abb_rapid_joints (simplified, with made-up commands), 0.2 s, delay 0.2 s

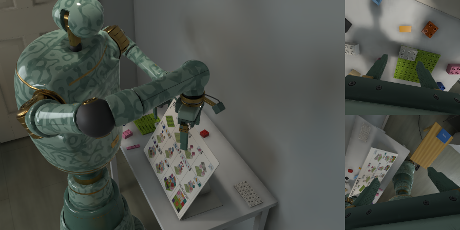R joints 126 24 -105 88 -96 109 -154, 465 -103 512, 0 0 -100, 0 -100 0, 110. L joints -49 53 13 118 67 -77 -4, 169 447 80, 1 1 -100, -67 -74 -1, 66. Torso joints 418. Base. Camera 696 -952 1302, -25 73 -63, 94 33 2
T_ROB_R: MoveAbsJ [125.5,23.6,-105.4,88.2,-96.3,108.9,-154.4], v10, fine, tool0;
T_ROB_R: g_MoveTo 110.0;
T_ROB_L: MoveAbsJ [-48.7,53.5,13.0,117.9,67.0,-76.8,-3.7], v10, fine, tool0;
T_ROB_L: g_MoveTo 65.9;
Set_torso [417.6];
Set_base [0.0,0.0,0.0];

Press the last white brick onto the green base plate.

T_ROB_L: MoveAbsJ [-42.2,63.5,16.9,102.8,84.2,-77.0,-14.1], v400, fine, tool0;
T_ROB_L: g_MoveTo 65.4;
Set_base [0.1,0.0,0.0];
